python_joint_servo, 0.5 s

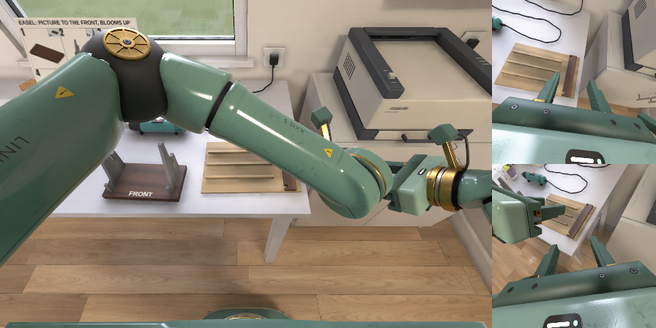R joints 108 90 -126 143 52 -32 -139, 395 -240 202, 58 50 -64, 64 -76 -1, 59. L joints 102 -18 -112 93 83 -110 -24, 456 -135 200, 76 2 -64, 2 -100 -1, 53. Torso joints 316. Base. Head 0 54. Camera 147 0 582, 59 0 -81, 0 -100 0
right.servo_j([1.881, 1.578, -2.198, 2.489, 0.908, -0.558, -2.435])
right.gripper.move(0.059)
left.servo_j([1.780, -0.306, -1.947, 1.631, 1.441, -1.913, -0.427])
left.gripper.move(0.053)
torso.move(0.316)
base.move(0.000, 0.000, 0.000)
head.move(-0.001, 0.944)

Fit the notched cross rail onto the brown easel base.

left.servo_j([1.442, -0.293, -1.968, 1.442, 1.122, -1.886, -0.542])
head.move(-0.003, 0.942)
